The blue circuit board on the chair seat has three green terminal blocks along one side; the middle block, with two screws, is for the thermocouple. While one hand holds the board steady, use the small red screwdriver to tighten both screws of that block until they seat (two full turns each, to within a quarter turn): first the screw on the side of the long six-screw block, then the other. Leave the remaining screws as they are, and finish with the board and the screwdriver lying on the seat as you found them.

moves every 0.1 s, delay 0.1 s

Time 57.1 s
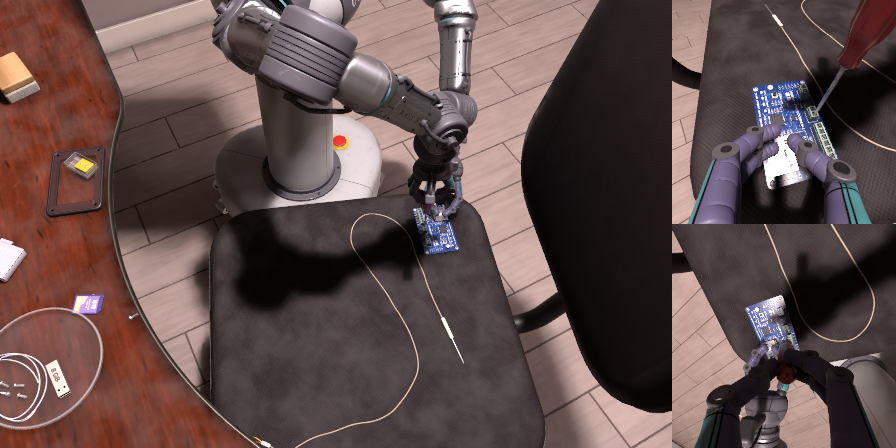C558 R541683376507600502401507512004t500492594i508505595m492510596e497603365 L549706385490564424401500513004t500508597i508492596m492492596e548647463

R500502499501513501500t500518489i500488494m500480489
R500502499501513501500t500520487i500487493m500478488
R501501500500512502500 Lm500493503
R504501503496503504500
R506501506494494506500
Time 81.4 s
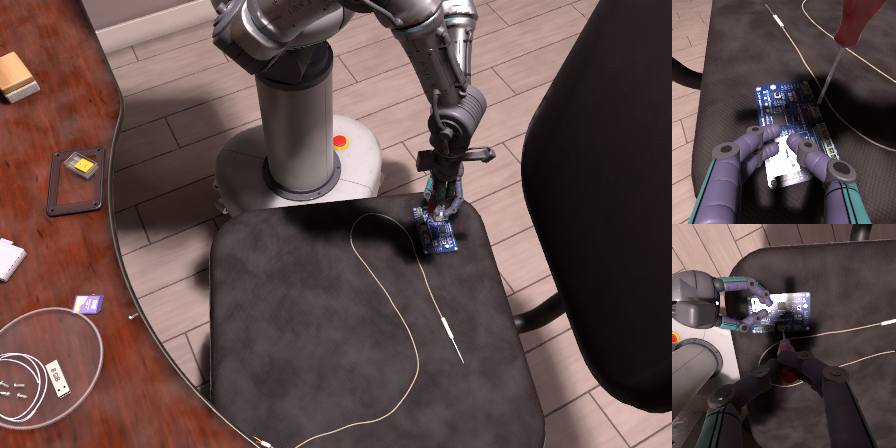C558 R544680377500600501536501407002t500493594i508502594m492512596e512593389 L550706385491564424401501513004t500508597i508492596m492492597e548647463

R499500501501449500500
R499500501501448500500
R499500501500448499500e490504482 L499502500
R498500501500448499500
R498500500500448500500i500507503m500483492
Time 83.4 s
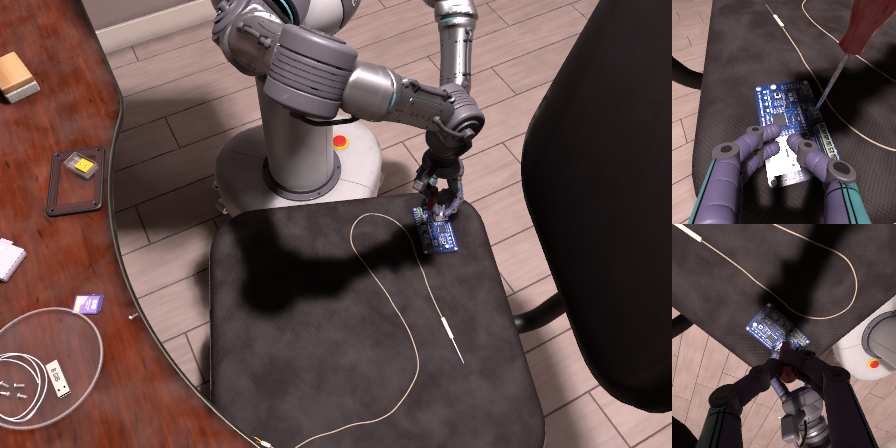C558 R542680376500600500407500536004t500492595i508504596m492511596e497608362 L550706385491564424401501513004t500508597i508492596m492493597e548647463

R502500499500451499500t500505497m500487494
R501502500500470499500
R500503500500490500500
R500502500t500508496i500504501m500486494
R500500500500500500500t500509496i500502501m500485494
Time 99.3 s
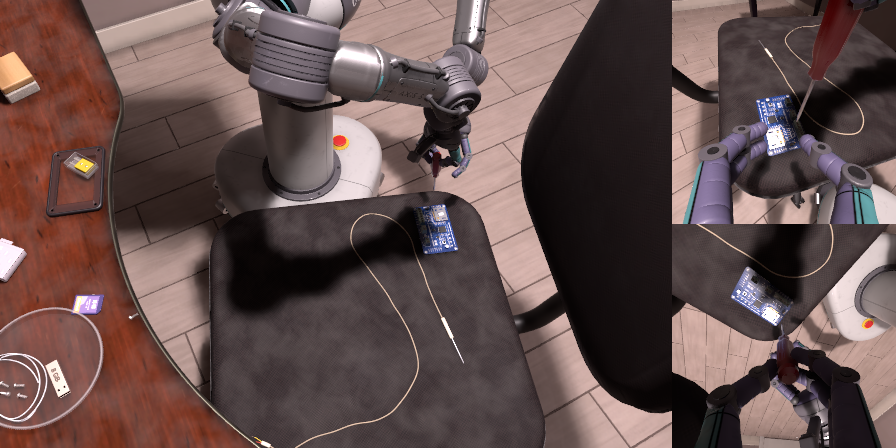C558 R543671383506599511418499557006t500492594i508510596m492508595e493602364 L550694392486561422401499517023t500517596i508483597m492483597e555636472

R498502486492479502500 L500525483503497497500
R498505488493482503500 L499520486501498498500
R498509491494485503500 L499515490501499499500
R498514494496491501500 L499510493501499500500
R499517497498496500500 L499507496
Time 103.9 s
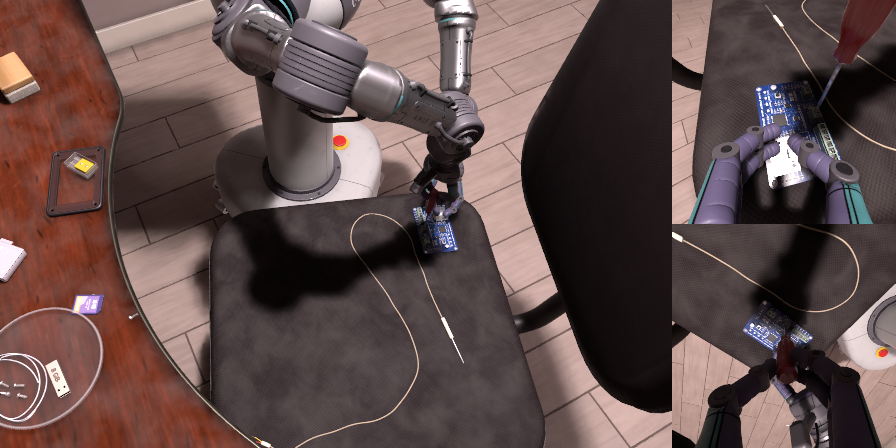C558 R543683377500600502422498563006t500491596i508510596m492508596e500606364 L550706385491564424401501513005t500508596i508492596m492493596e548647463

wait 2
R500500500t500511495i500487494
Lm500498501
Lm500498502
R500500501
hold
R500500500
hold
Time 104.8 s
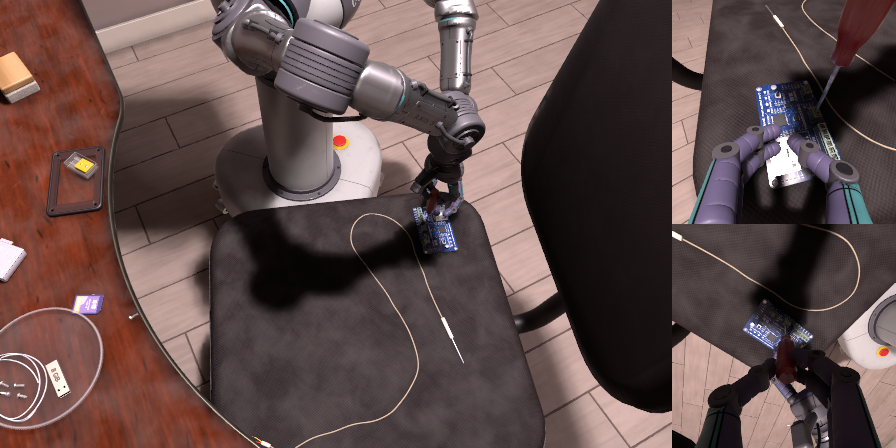C558 R543683377500600502422498563006t500491596i508510596m492508596e500606365 L550706385491564424401501513004t500508596i508492596m492493597e548647463

hold
R501501500 Lm500497501
hold
R500501500
hold
hold
R500501500
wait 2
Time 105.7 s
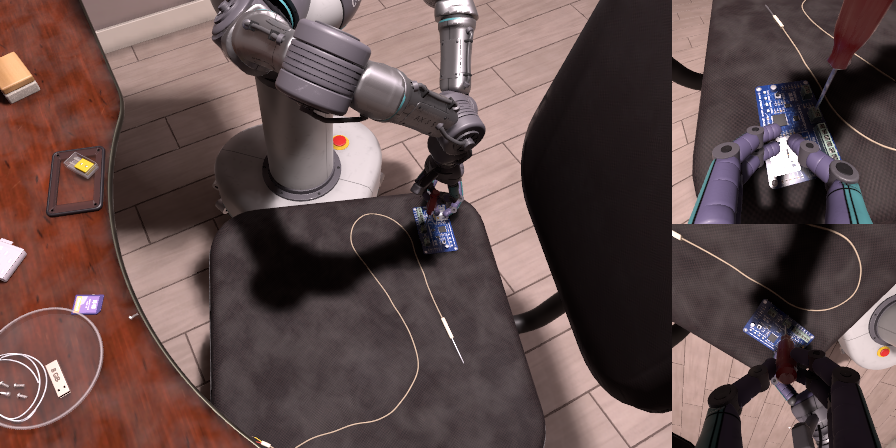C558 R543684377500600502422498563006t500491596i508510596m492508596e501607365 L550706385491564424401501513005t500508596i508492596m492493597e548647463

R499501501499506501500t500513493i500485493m500493497 Lm500497501
R497502501498515501500t500515492i500484492m500492497 Lm500497502
R498501500498529500500t500516491i500483491m500491496
R499501499499543500500t500516491i500482491
R500501498500549500500i500482490m500490495e505494507
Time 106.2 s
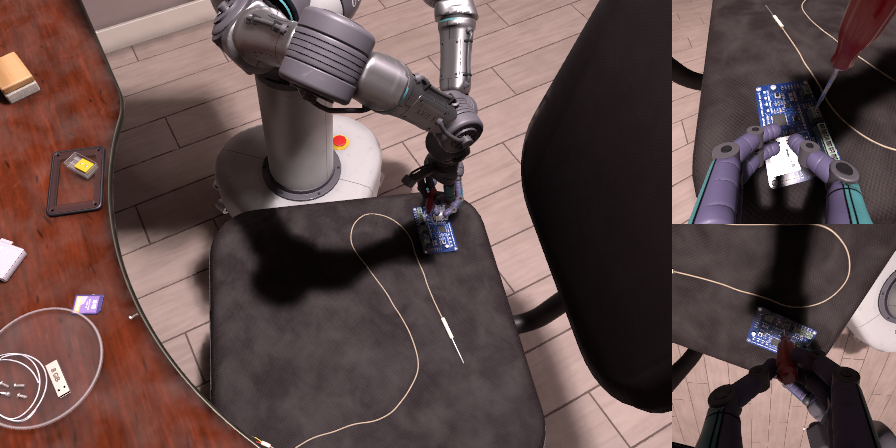C558 R543684377500600500455500589006t500492595i508510596m492508596e502604368 L550706385491564424401501513005t500508596i508492596m492493597e548647463

R499501498500550500500t500517490i500481490
R499501498500550500500 Lm500496501
R499501499500550501500t500518489m500489495
R499501499500550501500i500480489
R498501499499551500500 Lm500496502
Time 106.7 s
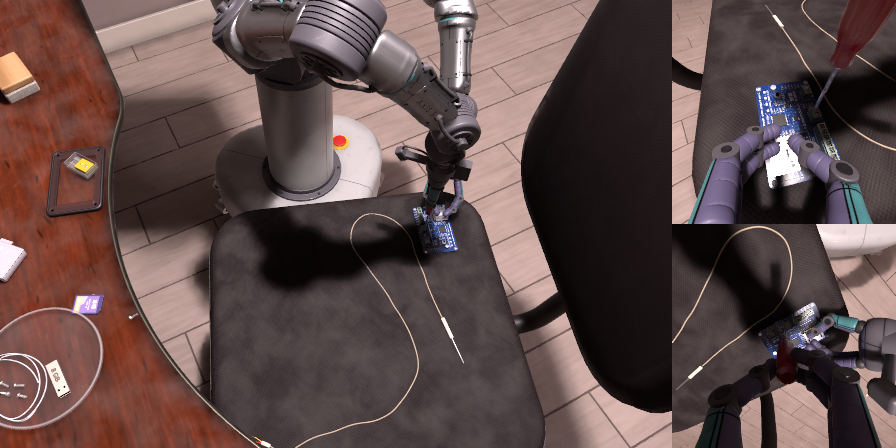C558 R542684376499600501546500589006t500492595i508510596m492508596e505599373 L550706385491564424401501513005t500508596i508492596m492493596e548647463

R498501499499551500500t500519489m500488495
R498501500500547500500
R499501500500529500500
hold
hold
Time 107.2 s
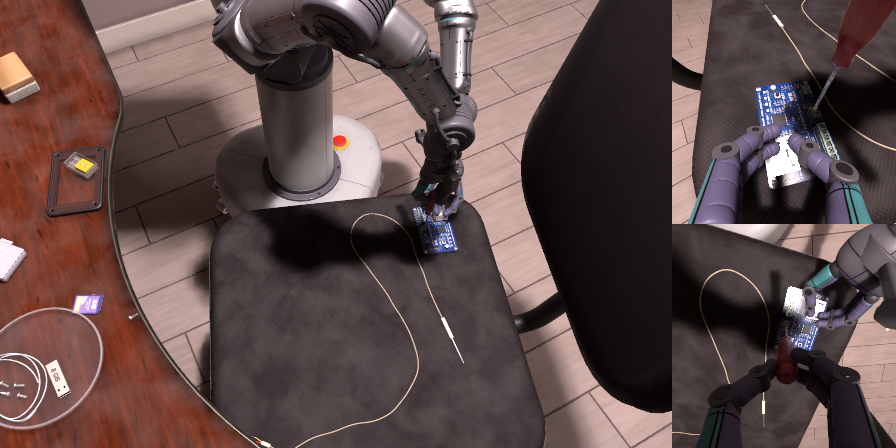C558 R541684376500600500590500544006t500492595i508510596m492508596e508596379 L550706385491564424401501513005t500508596i508492596m492493597e548647463

R500501500500508500500
R500501501500518501500e503500503
R500501502500533501500
R500501502500546500500
R500501502500552500500t500518489m500489495
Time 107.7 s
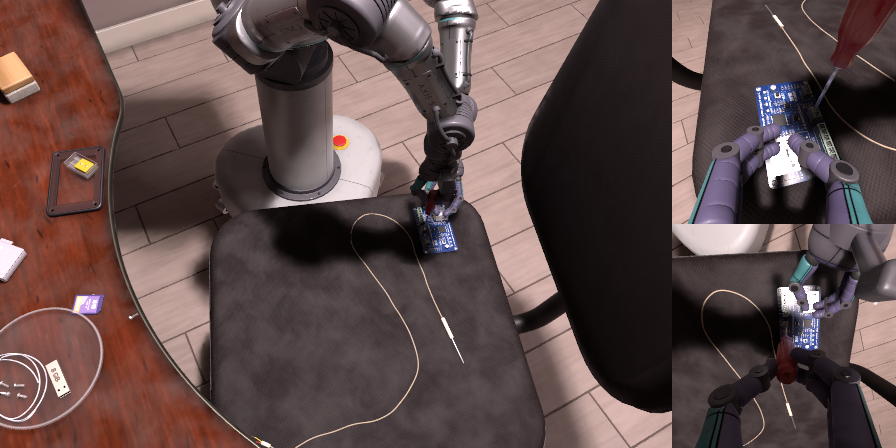C558 R541684377500600500600500499006t500492595i508510596m492508596e510595382 L550706385491564424401501513005t500508596i508492596m492493597e548647463

R500501502500553500500
R500501502500553500500
R501501502500554500500
R501501501500554500500
R502501501500553500500
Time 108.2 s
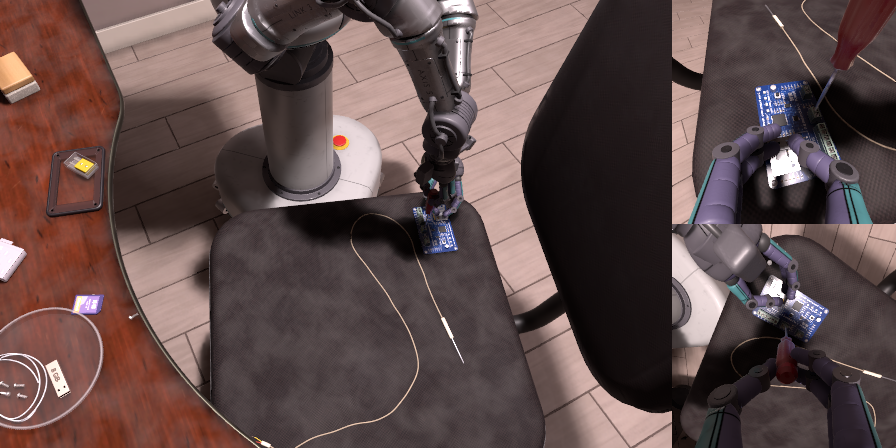C558 R542684378500600500552500415006t500492595i508510596m492508596e515594391 L550706385491564424401501513005t500508596i508492596m492493597e548647463

R502501501500553500500
R502501501500553500500
R502501500500553500500
R502501500500554500500
R502501500501554500500
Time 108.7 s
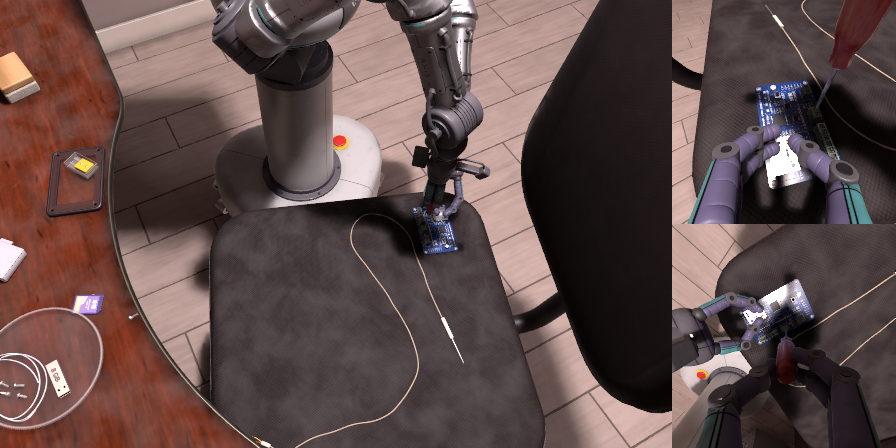C558 R543684378499600499456499410006t500492595i508510596m492508596e519596400 L550706385491564424401501513005t500508596i508492596m492493597e548647463

R502501499500553500500
R502501499500553500500 Lm500495502
R502501499500553499500
R501501499500553499500e504505507
R501501498500554500500e502502501
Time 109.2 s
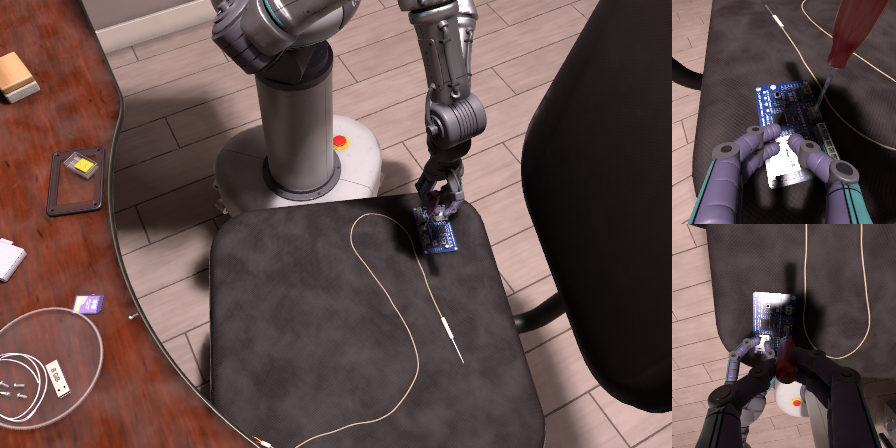C558 R543684377500600500401500489006t500492595i508510596m492508596e523599407 L550706385491564424401501513005t500508596i508492596m492493597e548647463

R500501498500554500500
R500501498500553500500e505506508
R499501499500553500500
R499501499500549500500
R500501499500531500500
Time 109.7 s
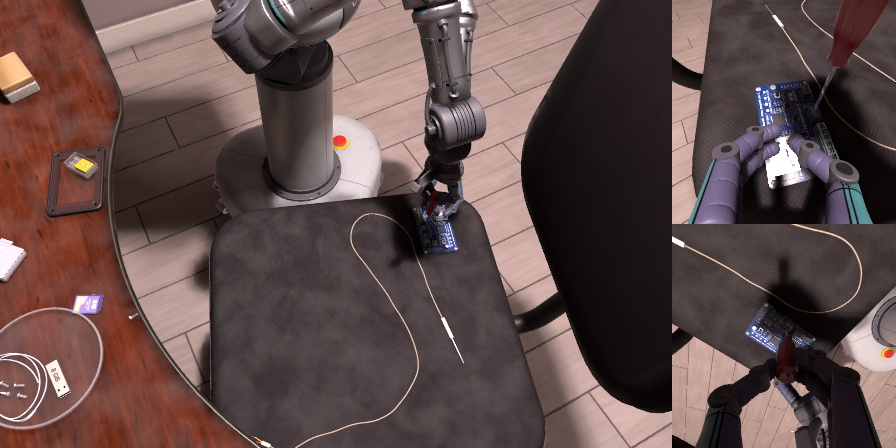C558 R543684376499600500436499577006t500492595i508510596m492508596e525602411 L550706385491564424401501513005t500508596i508492596m492493597e548647463

hold
hold
hold
R500499500
R500497500
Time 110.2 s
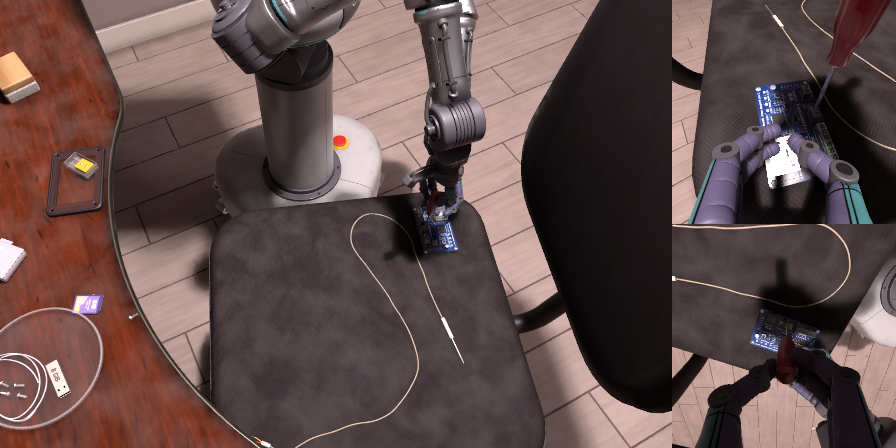C558 R543684376499600500444499583006t500492595i508510596m492508596e525602412 L550706385491564424401501513005t500508596i508492596m492493597e548647463

R500495500t500515491i500482490m500492496
R500495500500496500500t500512494i500484492m500494498
R501497501500478500500
R501499502500459500500t500513494
R500499503500450500500m500493497e491488484
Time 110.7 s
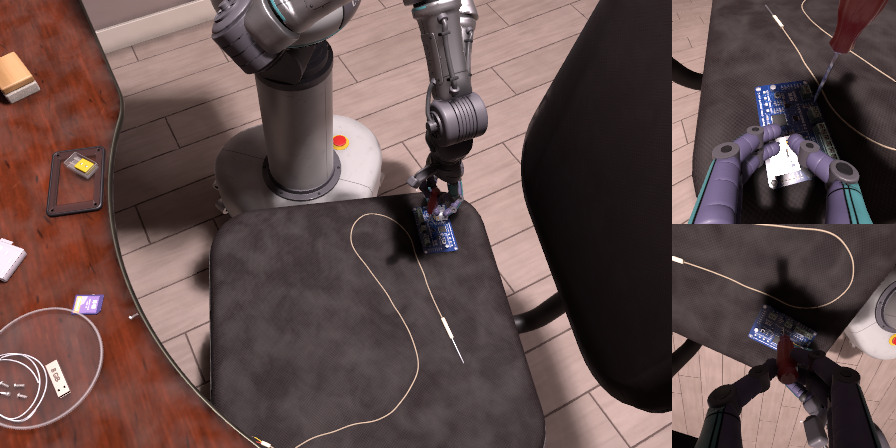C558 R543682377499600500420499561006t500492595i508510596m492508596e524600411 L550706385491564424401501513005t500508596i508492596m492493597e548647463

R500499503500448500500
R501500503500448500500
R500500503499448500500t500512494i500485493m500494498
R499500502500448500500
R498500502500449500500
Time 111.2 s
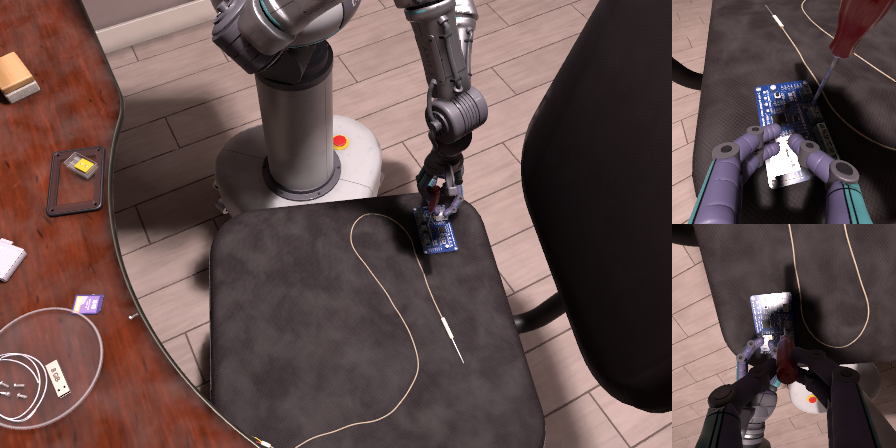C558 R543682378499600499406499466006t500492595i508510596m492508596e519595403 L550706385491564424401501513005t500508596i508492596m492493597e548647463

R498500502500449500500
R497500502500448500500t500511494i500486493m500495498
R497500501500448500500
R497500500500449500500t500511495
R497500500500449500500
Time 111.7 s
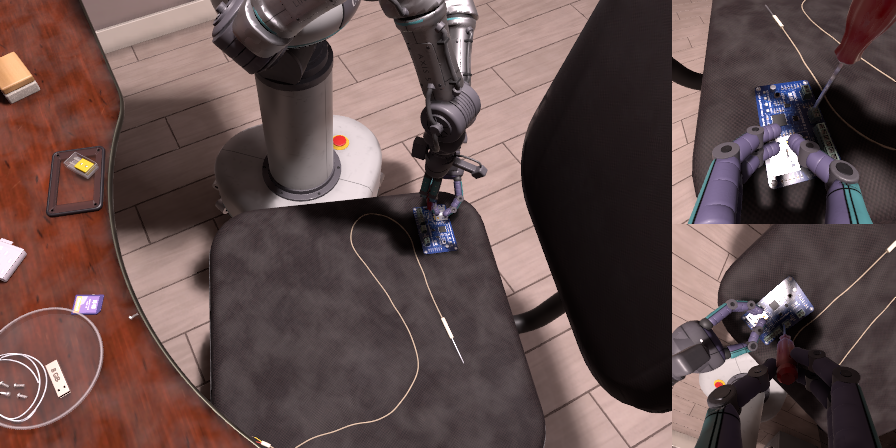C558 R542682379501600499476499403006t500491595i508510596m492508596e515593395 L550706385491564424401501513005t500508596i508492596m492493597e548647463

R497499500500448500500t500512494i500485493
R498499499500448500500
R498500498499449501500
R498500497499449501500
R498500497500449500500e489503480
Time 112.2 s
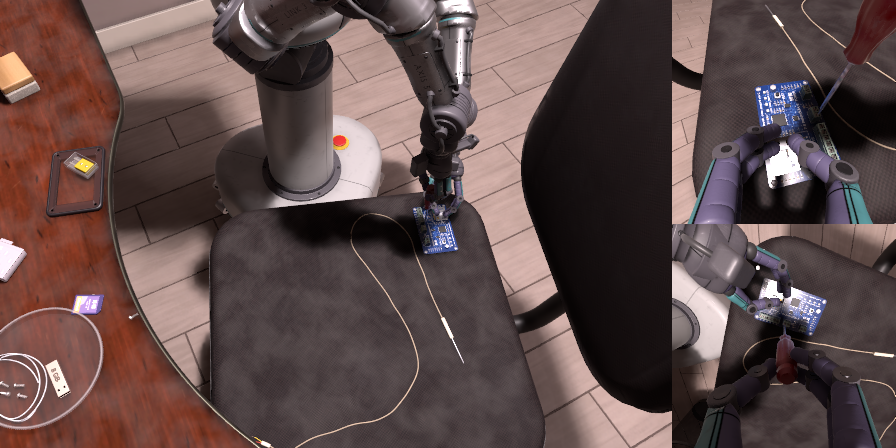C558 R540682378501600499568499427006t500491595i508510596m492508596e510592387 L550706385491564424401501513005t500508596i508492596m492493597e548647463

R499500497500448500500
R500500497500448500500
R500500497500449501500
R500500497500449501500
R501500498500448500500
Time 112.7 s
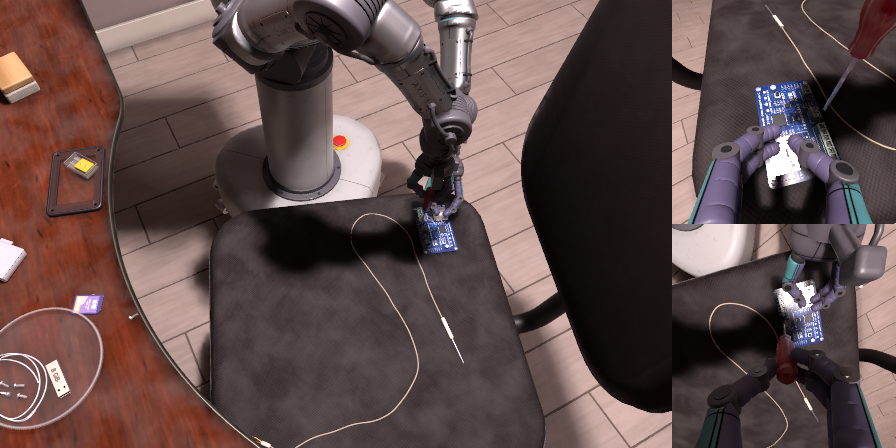C558 R540682377500600500599500517006t500491595i508510596m492508596e505596376 L550706385491564424401501513005t500508596i508492596m492493597e548647463

R502500498500448500500
R503500498500449500500
R503500498500449500500
R503500499500448500500e493513486
R503500500500448500500
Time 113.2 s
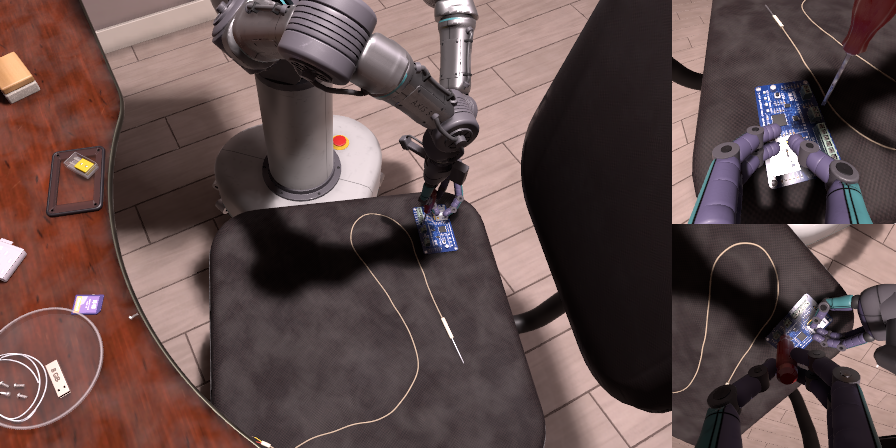C558 R542682376500600501540499592006t500491595i508510596m492508596e501601368 L550706385491564424401501513005t500508596i508492596m492493597e548647463

R502500500500448500500
R503499501499448500500
R503500502499448500500
R502500502500452500500
R501501501500470500500
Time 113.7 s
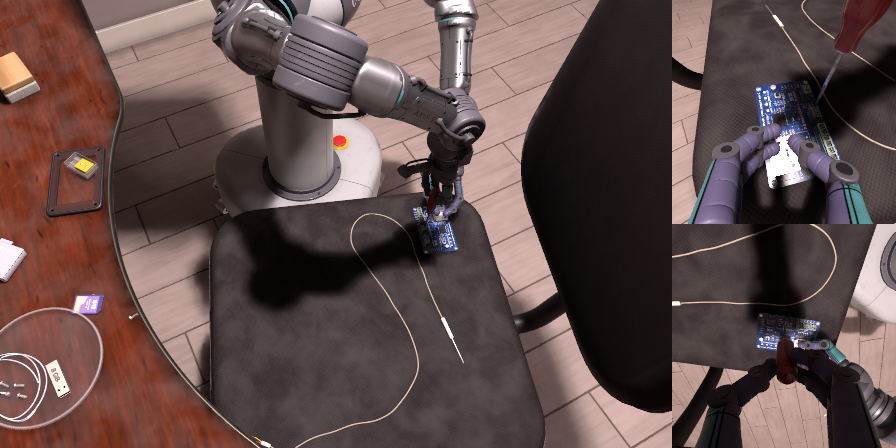C558 R543682376500600500447500585006t500491595i508510596m492508596e500606364 L550706385491564424401501513005t500508596i508492596m492493597e548647463

R501503500
hold
hold
hold
R499500500501502500500
R499500500503504499500
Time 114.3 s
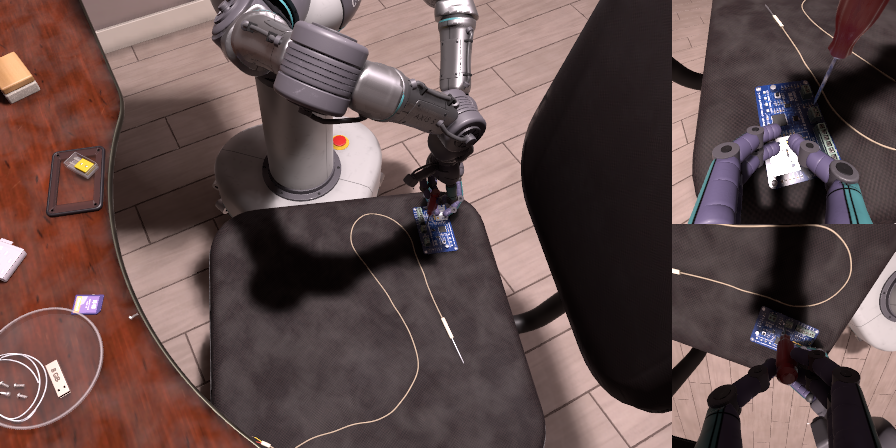C558 R543683376500600500440500580006t500491595i508510596m492508596e500607364 L550706385491564424401501513005t500508596i508492596m492493597e548647463

R499500501503504498500
R498501501502504498500
hold
R500500500501501500500
Lm500494503
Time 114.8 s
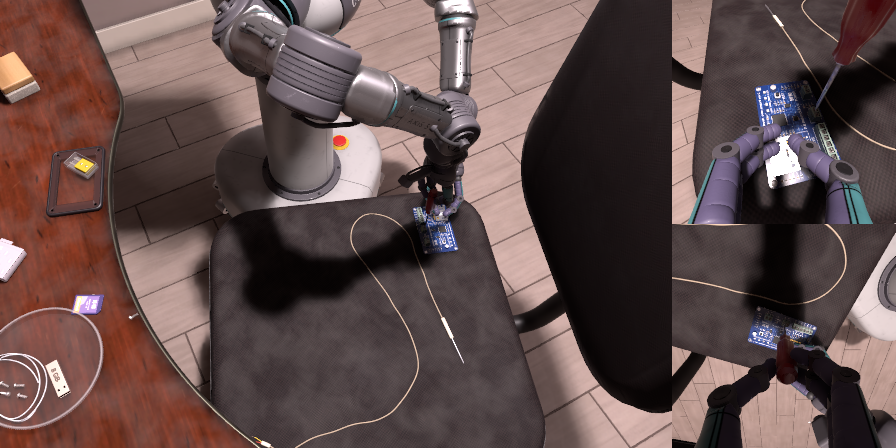C558 R542683377502600504445498584006t500491595i508510596m492508596e498607363 L550706385491564424401501513005t500508596i508492596m492493597e548647463

hold
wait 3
R500501500
Re499503498
R500501500 Lm500494502
hold
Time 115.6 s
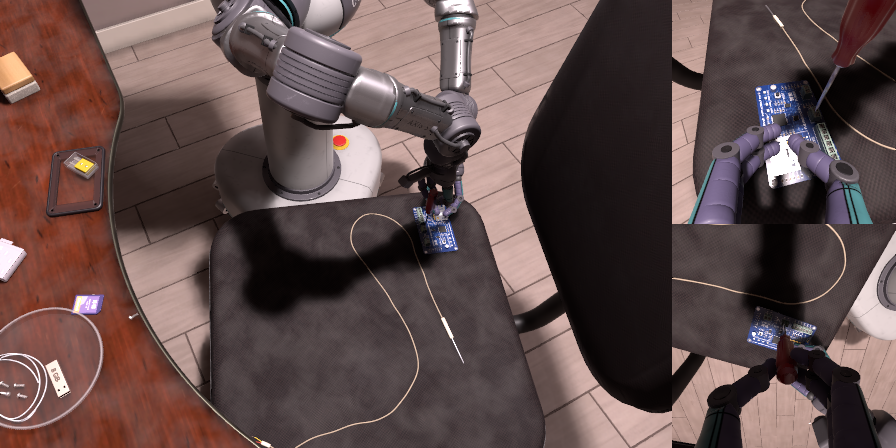C558 R543683377502600504446498584006t500491595i508510596m492508596e498608362 L550706385491564424401501513005t500508596i508492596m492493597e548647463

R500501500
R500502500
Rt500513493m500493497
Rt500515492i500484492m500491496 Lm500494502
Rt500517490i500482491m500490495
Rt500518489i500481490m500489495
hold
R500500499i500480489m500488494
Rt500519488 Lm500494502
R500499500t500517491i500481491m500490496
R500498500t500513493i500484492m500493497
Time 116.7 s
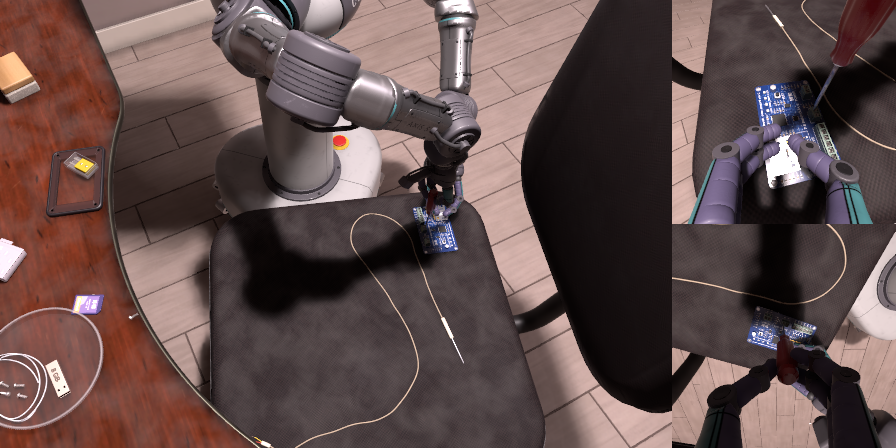C558 R543683376502600504445497584005t500492595i508510596m492507596e498608362 L550706385491564424401501513005t500508596i508492596m492492597e548647463

hold
Rt500513494
R500500499
hold
hold
